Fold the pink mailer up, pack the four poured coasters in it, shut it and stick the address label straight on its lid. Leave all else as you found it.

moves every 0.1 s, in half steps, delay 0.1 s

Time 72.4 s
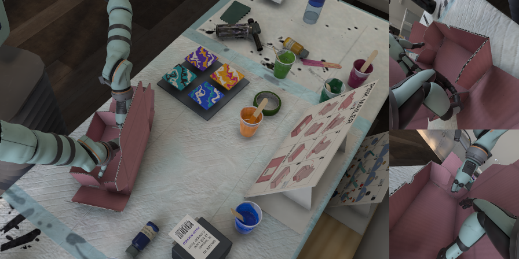C556 R458755397501600498555501584081t513471591i518608591m503609592e411655352 L467763435531593518515476596000t516470590i516458590m506462553e451696518

R484480488499534496500m500501499
R483486490497534495500
R483490490497534495500
R485492489498534494500
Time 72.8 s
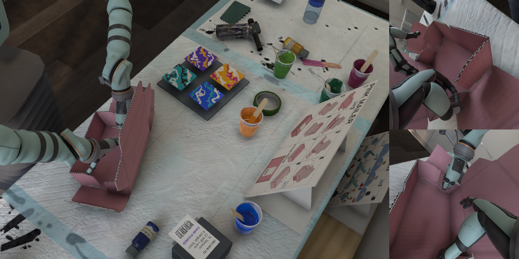C556 R455751394504600496575500567081t513469589i518610590m503611591e406650347 L467763435531593519515476596000t516470590i517458590m506462553e451696518

R485494489498534494500 Lt500484490
R483496490498534494500
R483496490498534494500e491514488
R485494491498534494500e493514489
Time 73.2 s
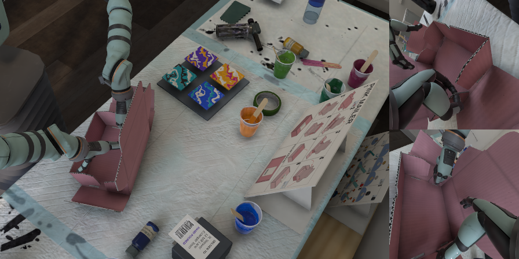C556 R452750392507600493589497545081t513469589i518610590m503611591e402653342 L467763435531593519515476596000t516470590i517458590m506462553e451696518

R485496491498534494500e496512491
R485496489498534494500
R485494489498534494500
R483496492498534494500
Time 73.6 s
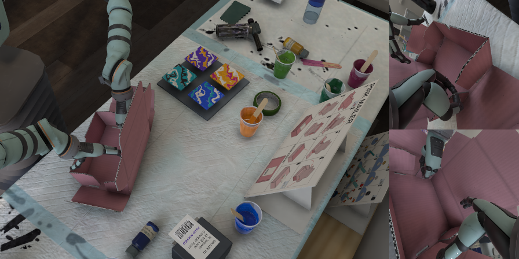C556 R449749389509599491598493520081t513469589i518610590m503611591e400655340 L467763435531593519515476596000t515470590i516458590m506462553e451696518

R483496492498536494500
R485494489497536495500e510514508
R485494489497534495500e513510511
R485496491498534494500
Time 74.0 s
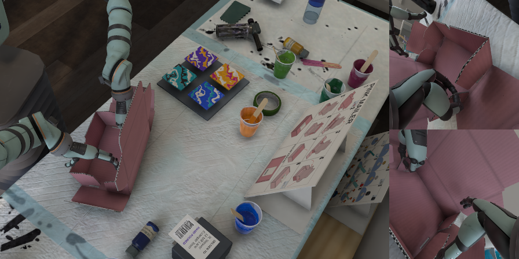C556 R445748387510599487599489493081t513469589i518610590m503611591e401659339 L467763435531593519515476596000t515470590i516458590m506462553e451696518

R485496491498534494500
R485496491497532495500
R491496496497520497500
Li502511495
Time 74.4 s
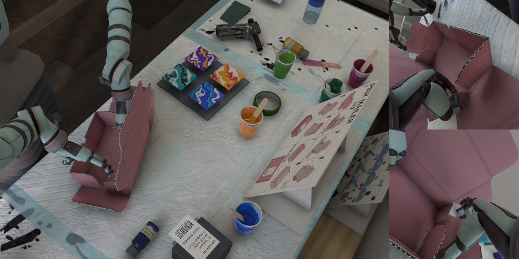C556 R442748384511598484594485469081t513469589i518610590m503611591e403662341 L467763435531593519515476596000t515470590i516458590m506462553e451696518

R500498500
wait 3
R501500502
R502500501
hold
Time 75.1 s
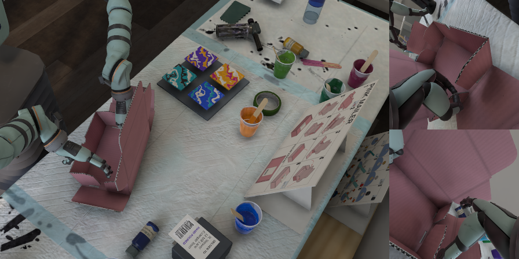C556 R442748384511598483594484469081t513469589i518610590m503611591e403663342 L467763435531593518515476596000t515470590i516458590m506462553e451696518

R500498500
hold
hold
R501522504
R505544505501502502500
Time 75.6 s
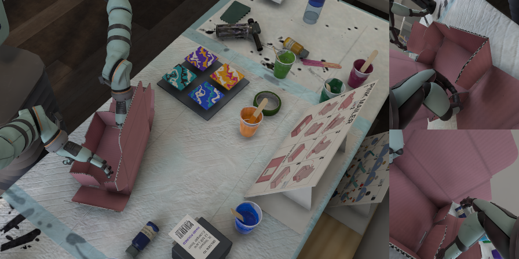C556 R443749384511598483594484469081t513469589i518610590m503611591e403663342 L467763435531593518515476596000t515470590i516457591m506462553e451696518

R511542501502502506500e514524515
R515530500504502509500e511508512
R510518499505502511500
R504516499505502511500
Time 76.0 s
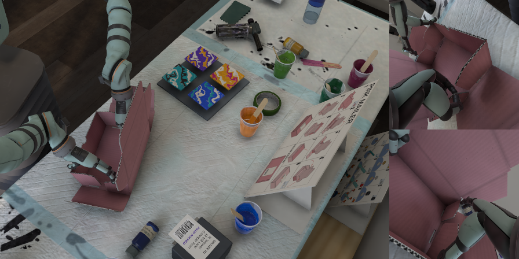C556 R444756385504599485594491467081t510468588i518610590m503611591e406668344 L466763435531593518515476596000t515470590i516457591m506462553e451696518

R503518497505502511500
R504516499503502510500t504501501
R504516499503504510500t505501501
R504518501503504512500
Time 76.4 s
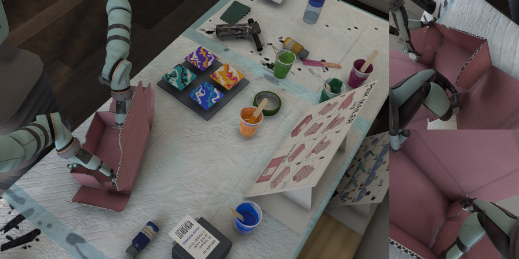C556 R444758385493599489594503466081t509468588i518610590m503611591e406666344 L466763435531593518515476596000t515470590i516457591m506462553e451696518

R506520500499504513500t507501501
R506520500493504512500
R504518501488502511500t509501501
R504520501486502508500t510501502m502499501
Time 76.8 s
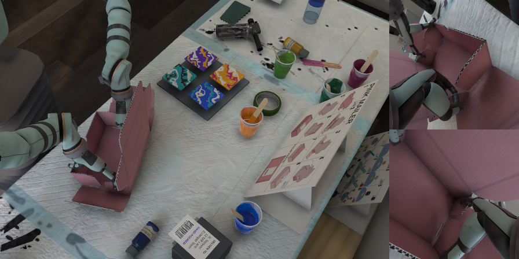C556 R444760386480597489592515464081t508469588i518610590m501611590e408665347 L466763435531593518515476596000t515470590i516457591m506462553e451696518

R504518499488502503500t512501502m504499501
Rt513501502
Rt515501502m505498502
Rt516501502
Rt510502504m506497502 L502506501
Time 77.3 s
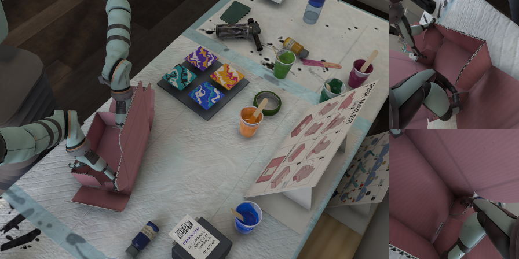C556 R444761385476596485591517463081t508469588i519610589m500612590e411665350 L466763435531593518515476596000t514470590i516457591m506462553e451696518

Rt501507508i498500500
Lt502484489
hold
hold
hold
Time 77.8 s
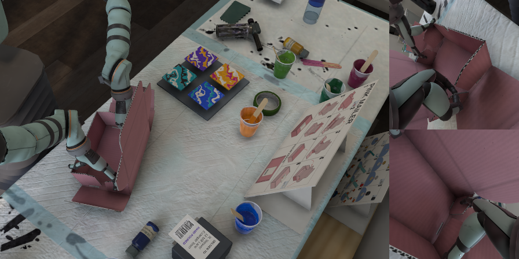C556 R444761386475596485591517462081t503470590i519610590m501611590e411665350 L466763435531593518515476596000t515469590i516457591m506462553e451696518

hold
hold
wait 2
R503508497498498509500
R505502497501498518500e507492511
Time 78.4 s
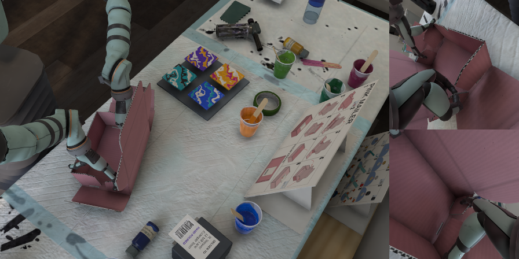C556 R444761386474595485590519462081t503470590i519611589m501611590e411665350 L466763435531593518515476596000t515469590i516457591m506462553e451696518

R503504497501498512500t503505505
R500504500501498504500t498504503
R498504501t495504502i496500500m506499501
Rt494505502
Rt494505502i496499500m506500501
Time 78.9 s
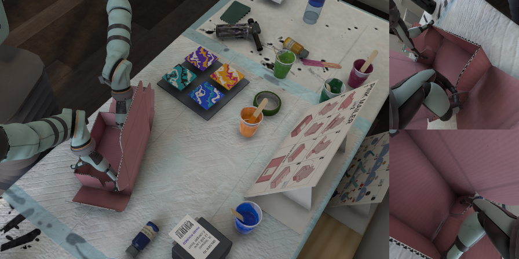C556 R445760385467593486589525462081t504474594i520611589m501610590e411663351 L467763435531593518515476596000t515469590i516457591m506462553e451696518

hold
hold
hold
hold
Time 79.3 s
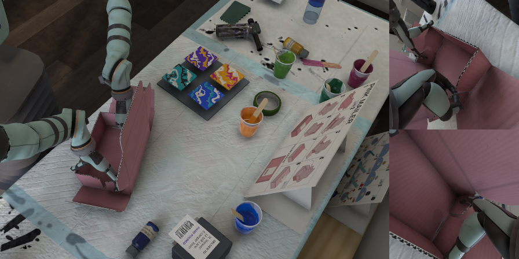C556 R445760386468593486589525462081t499477595i521610589m501612590e412663351 L466763435531593518515476596000t515469590i516457591m506462553e451696518

Rt499503501
Rt500507503
hold
Rt500507504
hold
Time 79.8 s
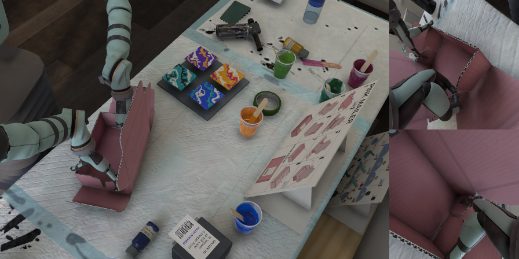C556 R445760386468594485589525462081t499477595i521610589m501612590e412663351 L466763435531593518515476596000t515469590i516457591m506462553e451696518

hold
Rt501504502
hold
hold
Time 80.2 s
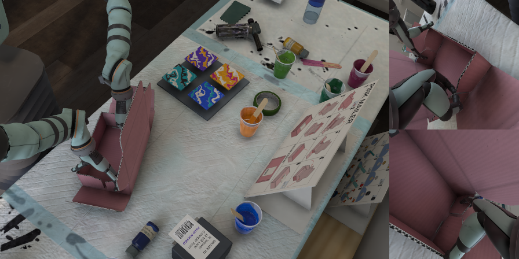C556 R445760385467593486589525462081t498480597i521610589m501612590e412663351 L466763435531593518515476596000t515469590i516457591m506462553e451696518

R498508501499498496500
R496512501498498492500
hold
hold
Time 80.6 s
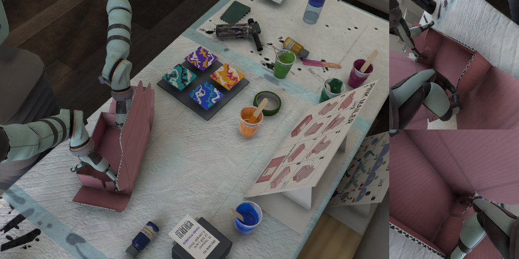C556 R445761385471595485590521462081t497478595i520610589m501612590e411664351 L466763435531593518515476596000t515469590i516457591m506462553e451696518

R498508501498498501500
hold
R498508501500498500500
hold
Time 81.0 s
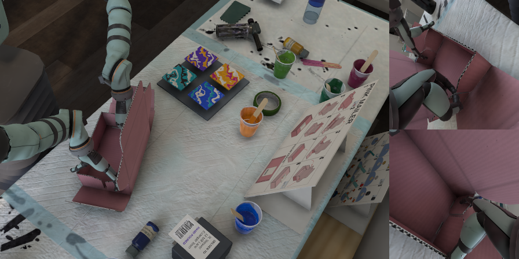C556 R445761385471595484590521462081t497477594i520610589m501612590e412664351 L466763435531593518515476596000t515469590i516457591m506462553e451696518

Lt502488493i502509496
Rt504506504 L502502499t500496498i500503499
L502498499t500501500i500499500
Lt500501500
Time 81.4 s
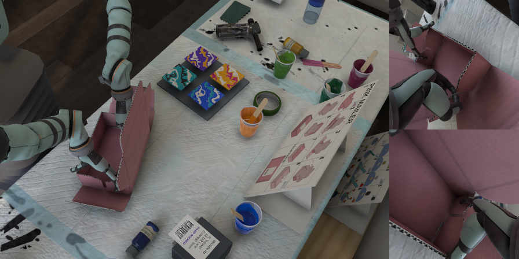C556 R445761386472595485590521462081t497477594i520610589m501612590e411664351 L466763435531593518515476596000t515470590i516457591m506462553e451696518

Lt500502500i500498500
L499498498t500502500i500497500
Lt500506501i499492500m500500501
Lt499508500i498489500m500501505
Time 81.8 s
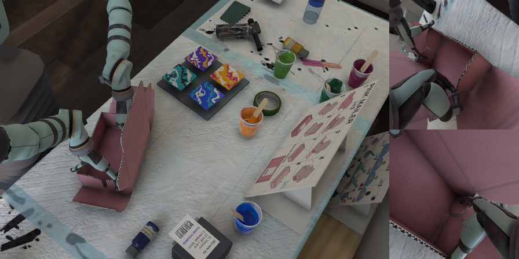C556 R445761386472595484590521462081t496477594i521610589m501612590e411664351 L467763435530593519515476596000t515472590i516455591m506462553e451696518

Lt500506500m500502506
Lt500502500m500501506
Lt500499500i500498500m500500505
hold
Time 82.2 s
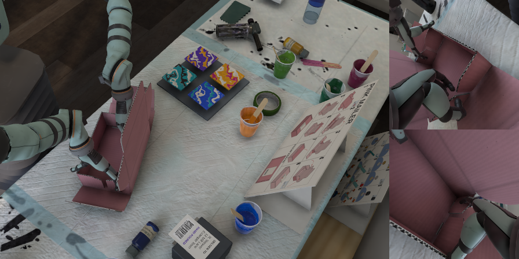C556 R445761386472595484590521462081t496477594i521610589m501612590e411664351 L467763435530593519515476596011t514478590i514445591m506464558e451696518

Lm500500503
hold
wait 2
L498498499
hold
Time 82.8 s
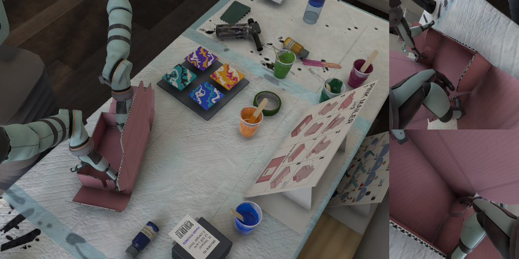C556 R445761386472595484590521462081t496477594i521610589m502612590e411664351 L467763435530593519515476596010t514477590i515444591m506464563e451696518

L499498498
hold
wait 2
R499508496 L499476498
R501508496 L498450501
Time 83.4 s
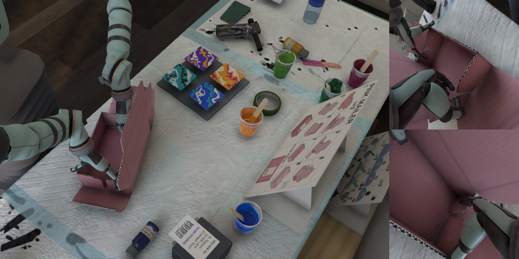C556 R445761386472595484590521462081t496477594i521610589m502612590e411664351 L467763435530593519515476596010t514477590i515444591m506464563e451696518

R501508498 L496428501
L497416503499500502500
L499420513490496509500
L504430522479490516500
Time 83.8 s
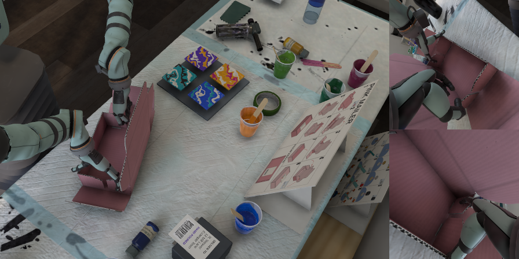C556 R446761386472595484590520462081t497477594i521609590m501612590e411664351 L466749435530594518515476596010t514477590i515444591m506464563e453687520

L509448529476488519500
L512464530474488519500
L511472528474486519500
L513474528474486519500
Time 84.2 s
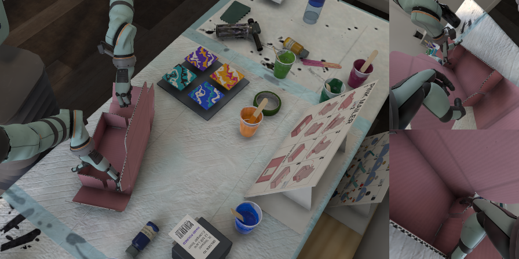C556 R446761386472595484590520462081t497477594i521609590m501612590e411664351 L467737440518598503509495599010t514477590i515444591m506464563e451683533

L514476529474488519500
L512476530474488519500
L511476528474486519500
L511476528474486519500
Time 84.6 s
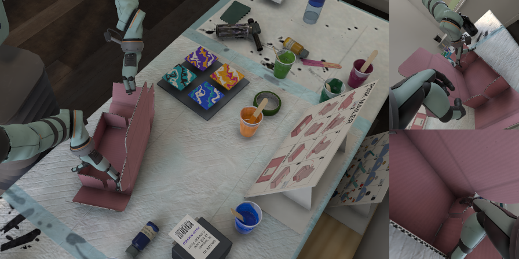C556 R446761386472595484590520462081t497477594i521609590m501612590e411664351 L469731446504599484498516599010t514477590i515444591m506464563e445684544

L511476528474488519500
L511480526475488517500
L506488515484492510500
hold
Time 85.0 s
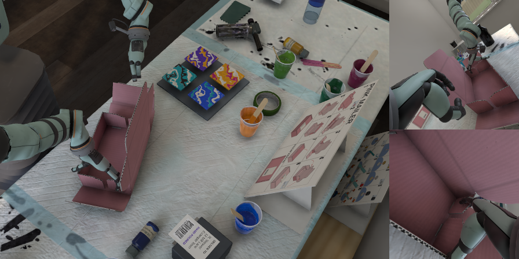C556 R446761386472595484590520462081t496477594i521609590m501612590e411664351 L471726452494594465485534593010t514477590i515444591m506464563e439687553

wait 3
L499498498
Lt500500501i500499502
Lt500506508i499492509m499499510
Lt500517514i500480514m498492527
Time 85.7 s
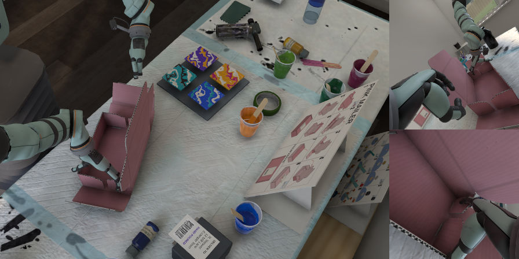C556 R446761386472595484590520462081t496477594i521609590m501612590e411664351 L472726453493593463484536592010t514477590i515444592m506464563e438688554

Lt500526513i501473511m498468540
Lt500528506i503476504m499449533
Lt498519500i504488500m500454517
Li503495499m501475503
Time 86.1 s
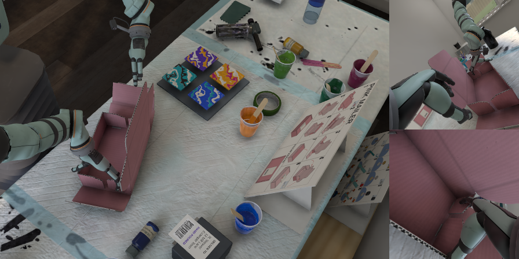C556 R446761386472595484590520463081t496477594i521609590m501612590e411664351 L472726453493593463484536592060t514501605i515416606m503439602e438688554

Lm500489499
hold
L500502500499494504500t500494501i500507501m500505500
L503508505497482513500t500489501i500512501m500511500
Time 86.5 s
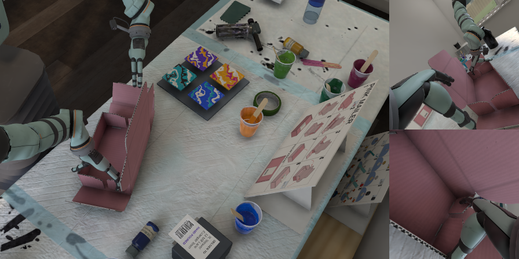C556 R446761386472595484590520463081t496477594i521609590m501612590e411664351 L472726453493593463484536592080t513510603i518411604m504411605e438688554

L504514509494474518500t500488501i500512501m500512500
L505514511494472518500t500489500i500509500m500511500
L505514511494472518500t500491501i500504500m500502500e495484512
L504516509494472518500t500499500i500499500m500501500e495484512
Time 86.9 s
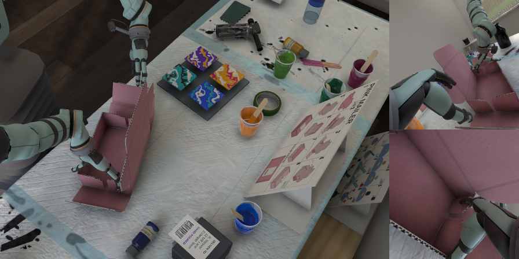C556 R446761386472595484590520463081t496477594i521609590m501612590e411664351 L473729455489590458464536586061t513498605i518425606m504423605e436687556

L506514509496470517500t500496500i500501500m500501500
L506514509496470517500t501484498i500509499m500507499
L504516509494472518500t500501500i500500499m500502500
L503516510494472518500t500496500i500503500m500503500
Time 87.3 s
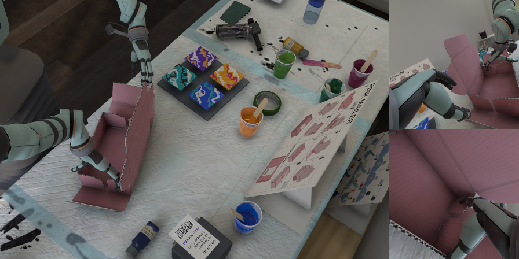C556 R446761386472595484590520463081t496477594i521609590m501612590e411664351 L474732457487586452441532574051t513491605i518428606m504426605e435683559

L503514510494472518500t499508500i500496500m500499500
L504514509495472520500i500499500
L504514509495472520500
L504514509496470517500
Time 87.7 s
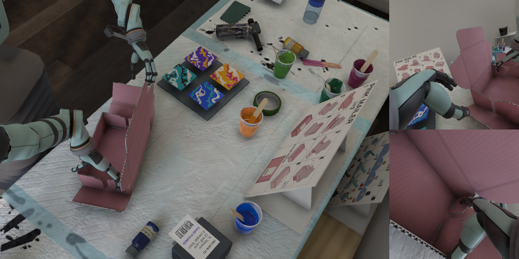C556 R446761386472595484590520463081t496477594i521609590m502612590e411664351 L475736459485582445423526558051t513492605i518428605m504428605e432687561

L504516509496470517500t500501500
L504518509494470518500
L504520509494470518500
L504524509494472518500
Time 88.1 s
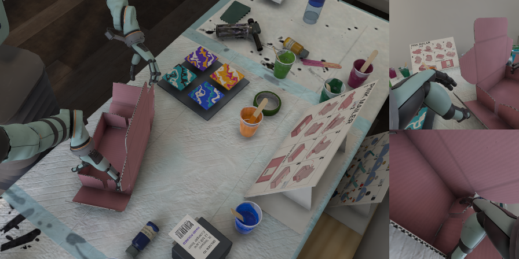C556 R446761386472595484590520463081t496477594i521609590m501612590e411664351 L476740462487578438409515539053t512494604i518428605m504428605e426698562

L502536508495476514500
L501550504496484509500
L500558500495490505500
L499562496496496501500
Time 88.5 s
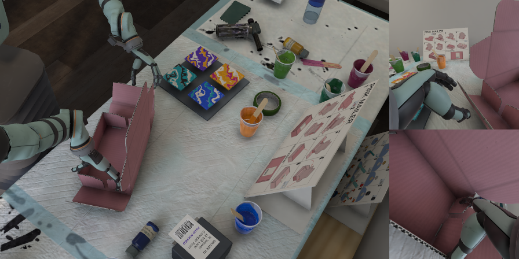C556 R446761386472595484590520463081t496477594i521609590m502612590e411664351 L477748464490574433403506522054t512494604i518428605m504428605e420708561

L498562494498500499500
L499560496498500499500
L498546499
L498520499
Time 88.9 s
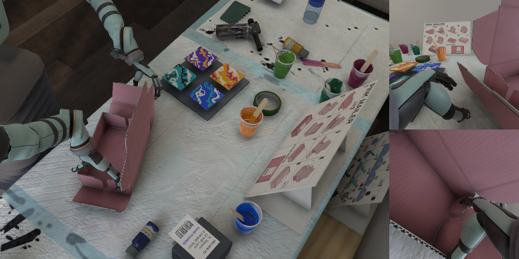C556 R446761386472595484590520463081t496477594i521609590m502612590e411664351 L477762463491572431402507520054t512494604i518428605m504428605e417716557

hold
L499498498500500500500
hold
hold
L494496479499500496500
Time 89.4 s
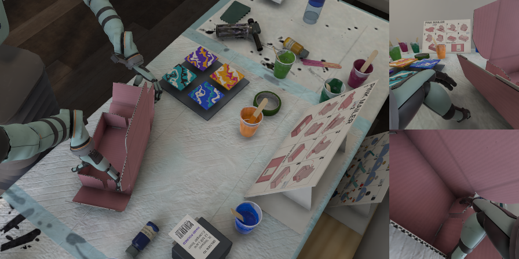C556 R446761386472595484590520463081t496477594i521609590m502612590e411664351 L476765463491571431402507520054t512494604i518428605m504428605e416718556

L489494459498500492500
L488494454499498490500
L488492454499498490500
L489484459499500488500
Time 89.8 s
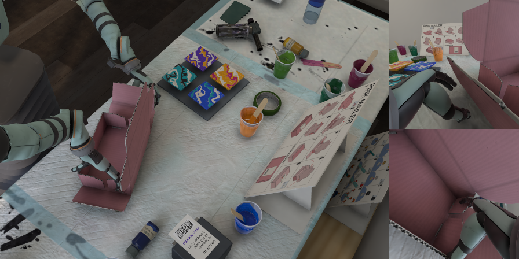C556 R446761386472595484590520463081t496477594i521609590m502612590e411664351 L475764456494571430403512520054t512494604i518428605m504428605e414724551

L491474465498500486500
L489468466497500482500
L488466468496500478500
L486466469493500473500
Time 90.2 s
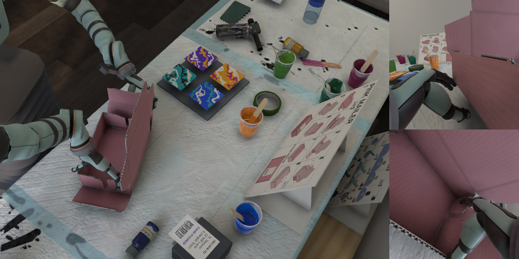C556 R446761386472595484590520463081t496477594i521609590m501612590e412664351 L473760448502571429404522519054t512494604i517427605m504428605e409731545

L485472467492504469500
L485478467491508467500
L486484471494510469500
L490490476498516469500
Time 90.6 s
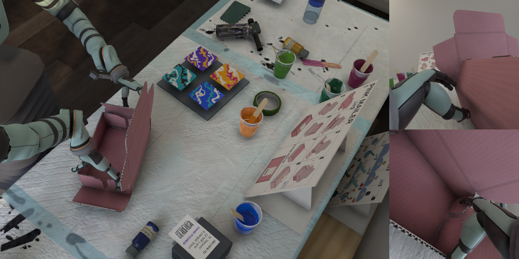C556 R446761386472595484590520463081t496477594i521609590m502612590e412664351 L471753442516565426412544520054t512494604i517427605m504428605e402737539

L492494484503520472500i501500500
L495494487506522474500
L493494489508524475500t501500500
L493496489508524475500
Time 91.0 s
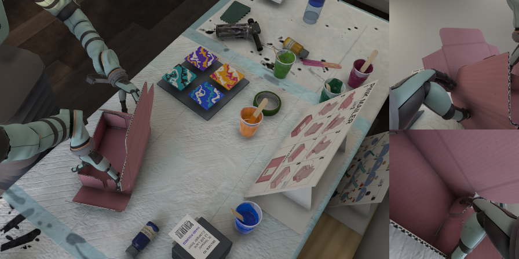C556 R446761386472595484590520463081t496477594i521609590m502612590e412664351 L469752438519562424428561532054t512494604i518427605m504428605e405736540

L493496489509524477500
L494498491509526477500
L494498491509526479500
L494498491511526480500
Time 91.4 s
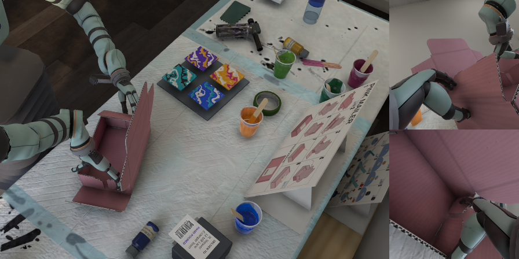C556 R446761386472595484590520463081t496477594i521609590m502612590e412664351 L468751436517564425448570548054t512494604i518427605m504428605e414729543

L494498491512528482500i500501501
L496500493512530484500
L496502493512530484500
L494500493513530486500i499502500
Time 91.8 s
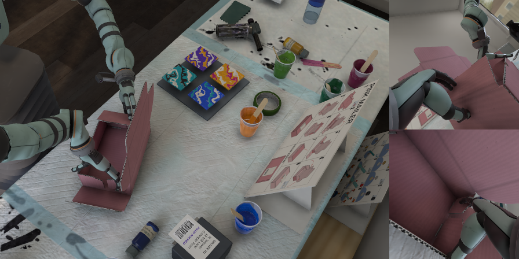C556 R446761386472595484590520463081t496477594i521609590m502612590e412664351 L466752434511568428470572563054t513494604i518427606m504427605e426720544

L494500493515530488500
L496502491515530488500
L496502491515530488500
L494504493520528489500i501501500
